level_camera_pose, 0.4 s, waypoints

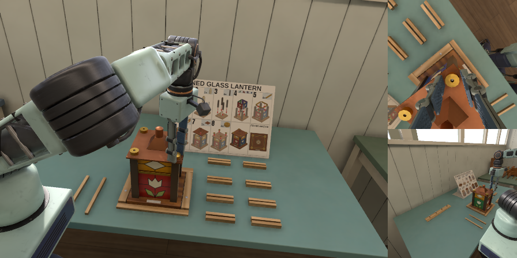R -14 447 618, 0 100 0, -46 0 -89, 33. Base. Camera 657, 4 51 86, 100 -8 0
R497612405500600500454500411033 B500500500

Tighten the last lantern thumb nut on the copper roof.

R496612405500600500453500411001
